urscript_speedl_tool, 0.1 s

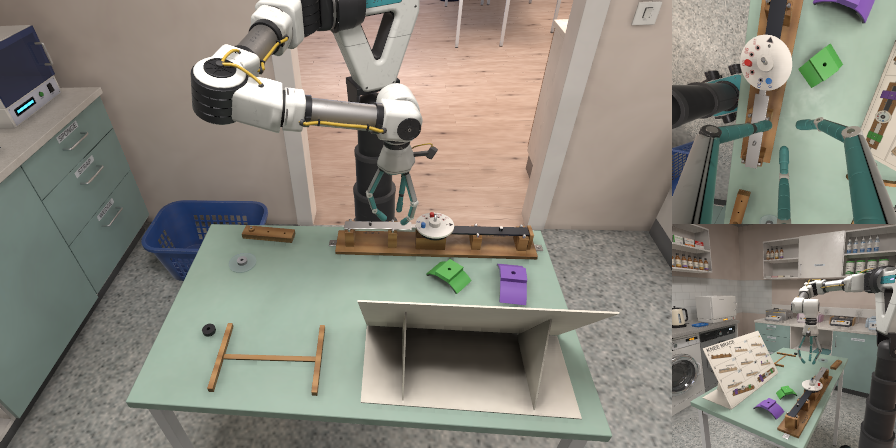R 99 727 891, 0 100 0, -41 0 -91, 42, tips 0 -27 199, 24 14 199, -24 14 199. Base. Camera 877, -4 64 77, 100 7 0

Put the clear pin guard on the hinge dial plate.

speedl(in_tool([-0.161, 0.206, 0.006, -0.01, 0.03, 0.60]), a=5)
rq_move(195)
set_thumb([0.000, 0.000, 0.000])
set_index([0.000, 0.000, 0.000])
set_middle([0.000, 0.000, 0.000])
set_base([0.000, 0.000, 0.00])
